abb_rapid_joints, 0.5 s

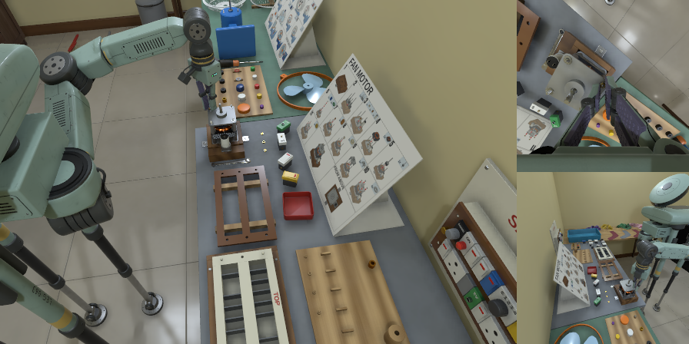R joints -106 105 75 101 72 101 144, 517 382 132, 0 0 -100, -61 80 0, 7. Torso joints 555. Base. Camera 571 -477 770, 6 66 -75, 99 -14 -4
MoveAbsJ [-105.6,105.5,75.3,100.6,71.7,100.9,144.0], vmax, fine, tool0;
g_MoveTo 7.1;
Set_torso [554.8];
Set_base [0.0,0.0,0.0];

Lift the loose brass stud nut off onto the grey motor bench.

MoveAbsJ [-107.7,110.5,79.0,101.0,67.7,96.2,83.8], vmax, fine, tool0;
g_MoveTo 5.0;
Set_base [0.0,-0.1,0.0];
